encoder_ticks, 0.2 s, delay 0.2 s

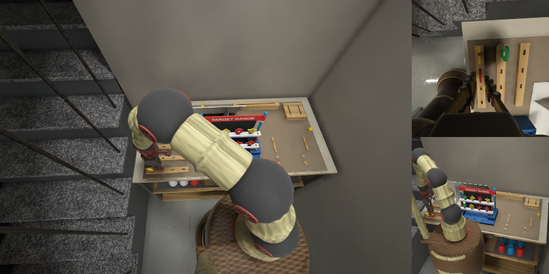R joints -46 26 41 87 0 25 -38, 408 388 106, 0 0 -100, 100 -10 0, 20. Torso joints 322. Base. Camera 41 188 1035, 48 -7 -88, -14 -99 0
1527,2346,2515,3042,2044,2332,1611,20,322,0,0,2048

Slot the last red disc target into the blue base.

1529,2391,2527,3016,2043,2303,1610,0,322,0,0,2048
